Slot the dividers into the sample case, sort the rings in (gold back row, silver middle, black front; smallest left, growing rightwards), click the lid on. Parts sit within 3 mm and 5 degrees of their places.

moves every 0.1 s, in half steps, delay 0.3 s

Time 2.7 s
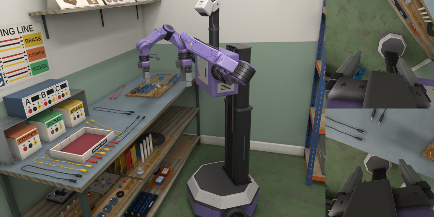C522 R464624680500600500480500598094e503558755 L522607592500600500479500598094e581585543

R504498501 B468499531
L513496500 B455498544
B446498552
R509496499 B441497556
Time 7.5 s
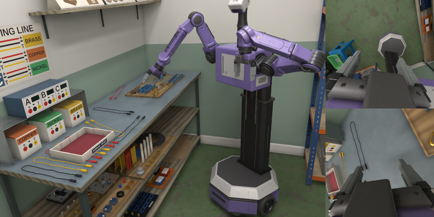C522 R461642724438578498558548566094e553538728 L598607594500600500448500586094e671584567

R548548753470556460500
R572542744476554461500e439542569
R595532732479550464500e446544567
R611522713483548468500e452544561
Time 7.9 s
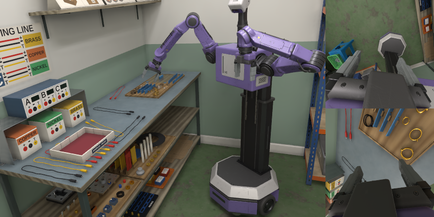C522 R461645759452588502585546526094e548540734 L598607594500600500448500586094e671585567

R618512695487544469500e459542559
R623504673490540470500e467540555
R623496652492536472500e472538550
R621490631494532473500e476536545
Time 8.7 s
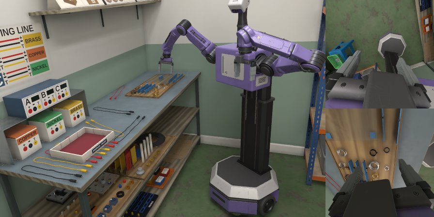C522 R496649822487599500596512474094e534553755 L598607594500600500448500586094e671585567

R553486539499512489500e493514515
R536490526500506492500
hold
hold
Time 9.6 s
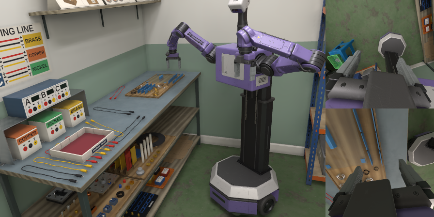C522 R513646836500600500592500462094e531558761 L598607594500600500448500586094e671584567

R502576501500502500460
R502582501500500500466
R502576501
R500564500
R500540500
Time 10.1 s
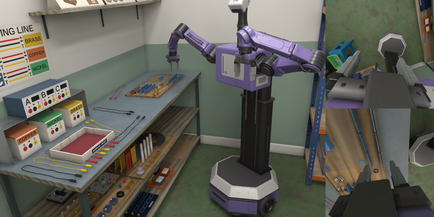C522 R513652836500600500592500461050e530560763 L598607594500600500448500586094e671584567

hold
hold
hold
hold
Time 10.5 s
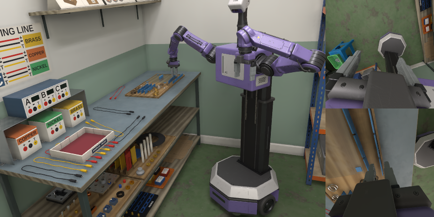C522 R513663836500600500592500461025e528565766 L598607594500600500448500586094e671584567

R511508524
R522516551
R534524575
R536526582
R532532573
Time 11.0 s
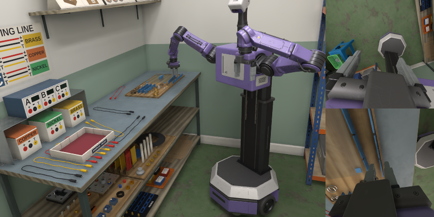C522 R513664837500600500592500461025e528565767 L598607594500600500448500586094e671584567

R524536558
R516538536
R509536519
R504526507
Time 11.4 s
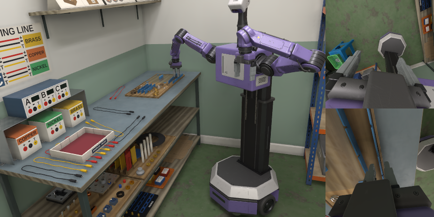C522 R518668847500600500592500461025e531571777 L598607594500600500448500586094e671584567

hold
hold
hold
hold
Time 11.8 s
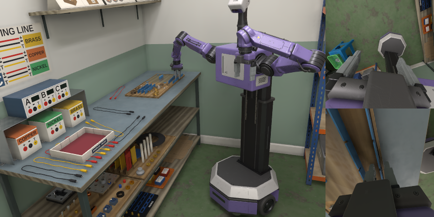C522 R521674854500600500592500461025e532576782 L598607594500600500448500586094e671584567

R500500500500500500476
hold
hold
hold
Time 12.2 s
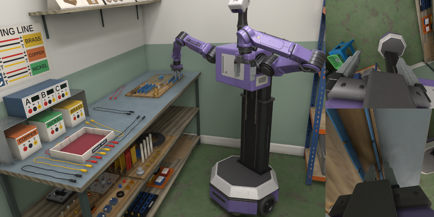C522 R521675854500600500592500461022e532576783 L598607594500600500448500586094e671584567

R501498498
R501496498
R498488499e495500494
R498480499
R500466500
R500452500
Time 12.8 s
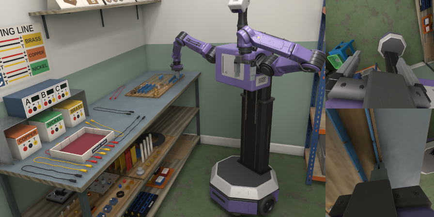C522 R521675853500600500592500461003e532576782 L598607594500600500448500586094e671584567

R496438493
R487432479
R481440461
R471458445
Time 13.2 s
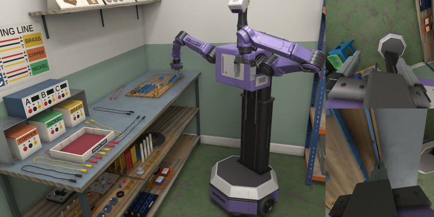C522 R520670853500600500592500461003e532575781 L598607594500600500448500586094e671584567

R466476440
R467488444
R475496457
hold
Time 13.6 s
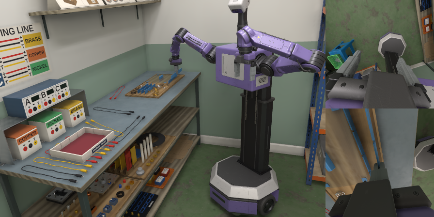C522 R518661850500600500592500461003e531568774 L598607594500600500448500586094e671584567

hold
hold
hold
hold
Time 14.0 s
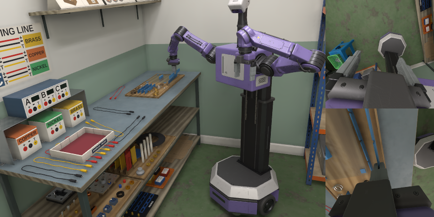C522 R513659841500600500592500461003e529565768 L598607594500600500448500586094e671584567

B505500504
B515500510
R497498497500500500500 B527500518
B537501525
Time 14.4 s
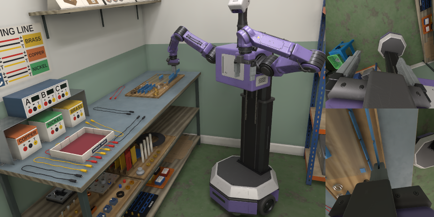C522 R513659840500600500592500461003e529565768 L598607594500600500448500586094e671585567

R492500493 B546501532
B554502536
B560502540
L501500498 B565502544
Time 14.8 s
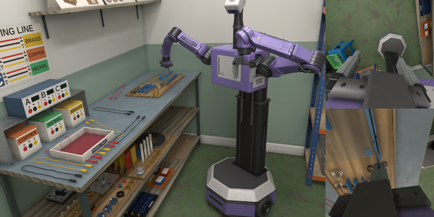C522 R498659829500600500594500466003e517565757 L595607587500600500444500583094e669585564

R499498498 B568503546
B568503548
B567503546
B564503543
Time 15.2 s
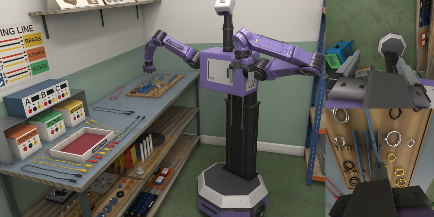C522 R462659798500600500597500477003e490565729 L587607570500600500435500576094e663585555

L504500501 B559502541
B553502536
B545501530
B536501525
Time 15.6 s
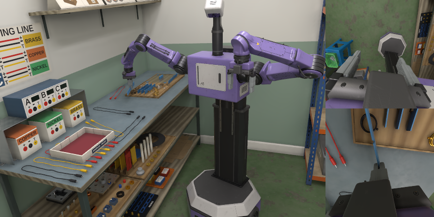C522 R421659752500600500600500493003e463565693 L581607546500600500424500565094e659585545

B525501517
R505500506 L503498505 B514501510
hold
R504500507
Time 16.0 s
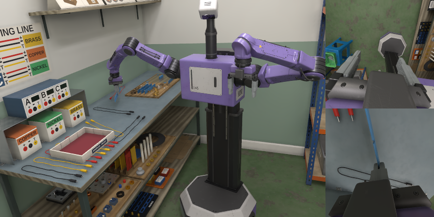C522 R402659724500600500600500501003e447565666 L579607532500600500418500558094e657585537

hold
hold
hold
hold
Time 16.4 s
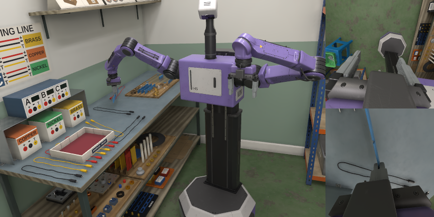C522 R401659722500600500600500502003e445565662 L579607531500600500418500557094e656585536

hold
hold
hold
hold
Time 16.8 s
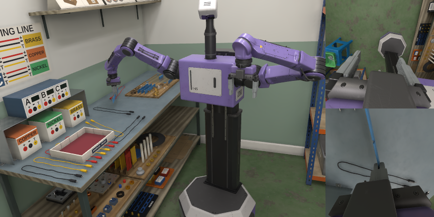C522 R400659721500600500600500502003e445565662 L579607530500600500418500557094e656585536

R498500472500486500500 B500500500
R493498446500472500500
R491498420500460500500
R490498409500454500500
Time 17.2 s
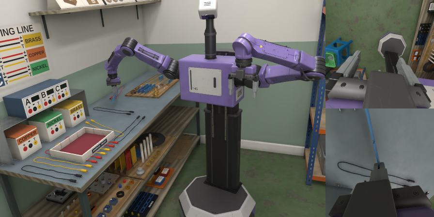C522 R400659721500600500600500502003e445565662 L579607531500600500418500557094e656585536

R492498403500452500500
R492500403500450500500
R490500403498450499500
R490500403498450499500e519486451
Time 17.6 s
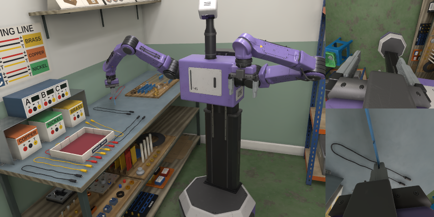C522 R399659711500600500598500521003e447562656 L579607531500600500418500557094e656585536

R490500403498450499500e519488451
R490500403500450500500e518488453
R490500403500450500500
R490498403500450500500
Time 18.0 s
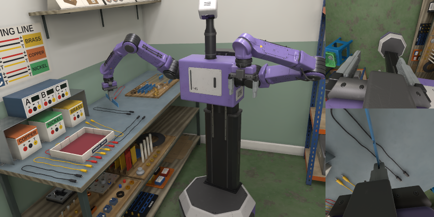C522 R398659695500600500588500547003e450558648 L579607531500600500418500557094e656585536

R490500403500450500500
R490500403500450500500
R490500403500450500500
R490498403500450500500
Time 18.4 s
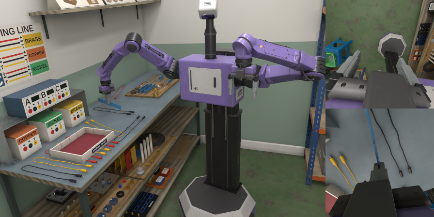C522 R396659679500600500571500570003e454556640 L579607531500600500418500557094e656584536

R490498403498452499500
R490498403498452499500e514502467
R490500403498450499500
R490500403500450500500
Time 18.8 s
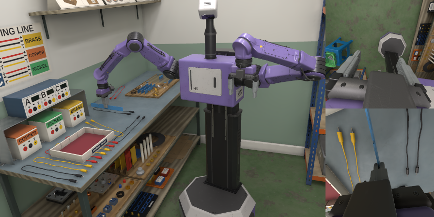C522 R395659661500600500546500589003e457555635 L579607531500600500418500557094e656585536

R490500403500450500500
R490500403500450500500
R489500405500450500500
R490500403500450500500
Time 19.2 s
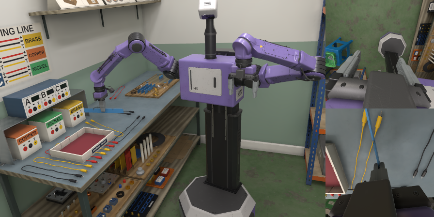C522 R393659645500600500519500598003e459555630 L579607531500600500418500557094e656585536

R490500403500452500500
R490500403500452500500
R490500403500450500500
R489498405498450499500e499522475
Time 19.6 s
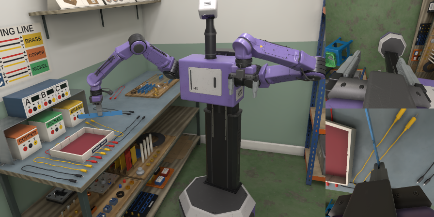C522 R391659630500600500491500600003e460556625 L579607531500600500418500557094e656585536

R490498403498450499500
R489500405498450499500
R490500403500450500500
R490502403500450500500
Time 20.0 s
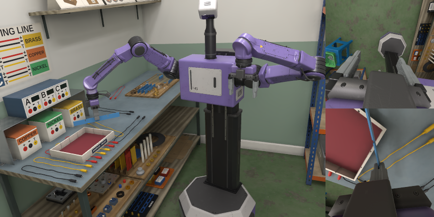C522 R390659614500600500464500593003e461559622 L579607531500600500418500557094e656585536

R490502403499452502500
R490502403498452501500
R489504405498452501500
R489508405500450500500
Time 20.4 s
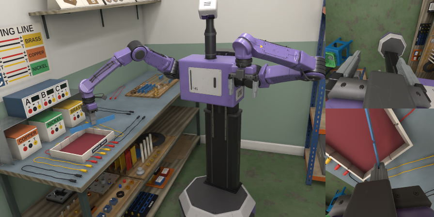C522 R388659598500600501439500579003e460564618 L579607531500600500418500557094e656585536

R491512407500452500500
R491518414500454500500
R492526429498464499500
R495530448498474501500
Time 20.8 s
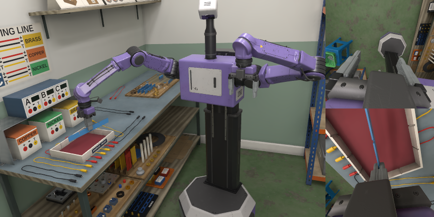C522 R387660582500600500419500559003e457571614 L579607531500600500418500557094e656585536

R497524470
hold
R499504496500498500500
hold
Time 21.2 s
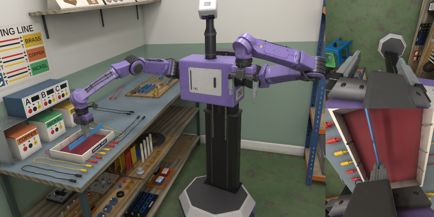C522 R385663572500600500410500543003e454581612 L579607531500600500418500557094e656585536

hold
hold
hold
R503500505502500499500
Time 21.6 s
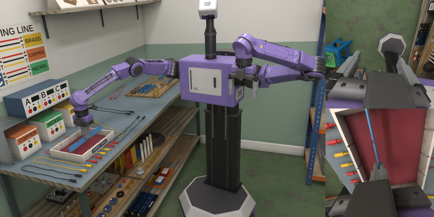C522 R385665570500600500409500541003e454584611 L579607531500600500418500557094e656585536

R503504509504500499500
R503508509
R503510505
R500510500
R499510498
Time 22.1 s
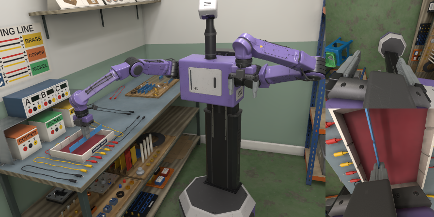C522 R386665571501600501409500541003e454584611 L579607531500600500418500557094e656585536

R499510498
R501508498498500501500
R500506500
hold
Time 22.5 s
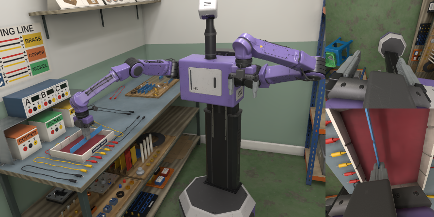C522 R386667571501600502409500541003e454585611 L579607531500600500418500557094e656585536

hold
hold
R500512500498502499500
R500522500
R502534501
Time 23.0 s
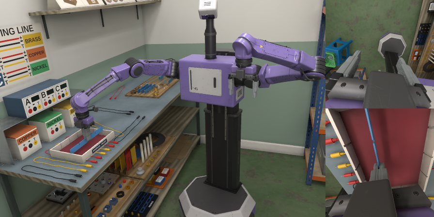C522 R386668571500600501409500541003e454585611 L579607531500600500418500557094e656585536

R502536501
R502534501
R500526500
hold
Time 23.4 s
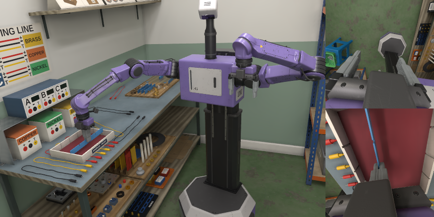C522 R386671571500600500409500541003e453586611 L579607531500600500418500557094e656585536

hold
R500502500500500500500
hold
hold
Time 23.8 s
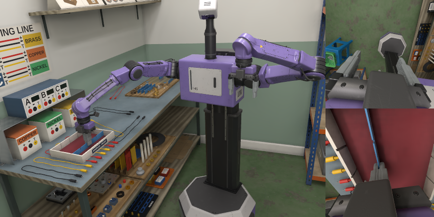C522 R386676571500600500409500541003e453589610 L579607531500600500418500557094e656585536

hold
R500502500500500500518
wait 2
R500500500
R500494500
R500484500
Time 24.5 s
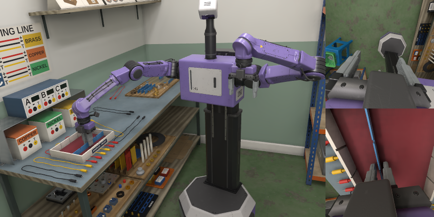C522 R386676571500600500409500541020e453589610 L579607531500600500418500557094e656585536

R500472500
R500460500
R501446509e513462500
R504430520
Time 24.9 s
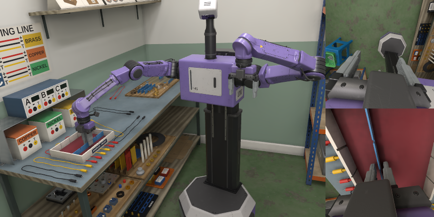C522 R386675571500600500409500541021e453588610 L579607531500600500418500557094e656585536

R507428540
R509442559
R508462569
R508482569
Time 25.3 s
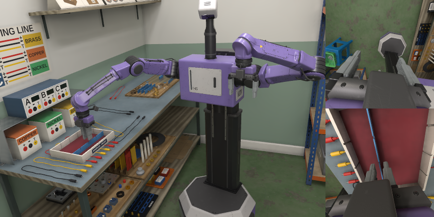C522 R386667572500600500409500541021e454582611 L579607531500600500418500557094e656584536

R507492554
R505498533
hold
hold
